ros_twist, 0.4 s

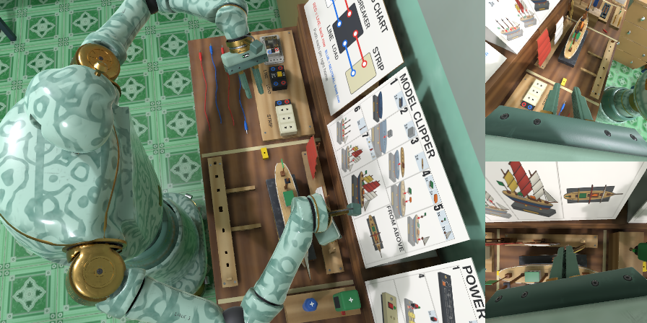R 591 -163 188, 38 8 -92, 23 -97 1, 3. L 457 215 237, 17 -64 -75, -97 -25 -1, 24. Base. Camera 372 -375 1225, 2 37 -93, 99 -14 -3

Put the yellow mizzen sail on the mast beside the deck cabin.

right_twist: {linear: {x: -0.031, y: 0.076, z: 0.066}, angular: {x: -0.01, y: 0.03, z: 0.70}}
right_gripper: {position: 0.000}
left_twist: {linear: {x: 0.000, y: 0.000, z: 0.000}, angular: {x: 0.00, y: 0.00, z: 0.00}}
left_gripper: {position: 0.024}
cmd_vel: {linear: {x: 0.000, y: 0.000}, angular: {z: 0.000}}
